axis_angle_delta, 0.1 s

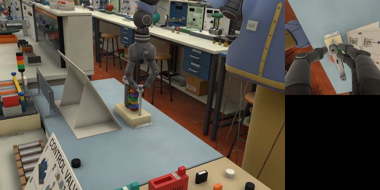R 665 -147 187, 0 0 -100, 93 -38 0, 28, tips 0 -26 176, 15 25 178, -15 25 178. Base. Camera 1208 801 567, -47 -80 -37, -87 49 3

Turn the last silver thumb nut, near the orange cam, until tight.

position: 0.0 0.1 0.0; gripper: 2.8; thumb: 0.0 0.0 0.0; index: 0.0 -0.1 0.0; middle: 0.0 0.0 0.0
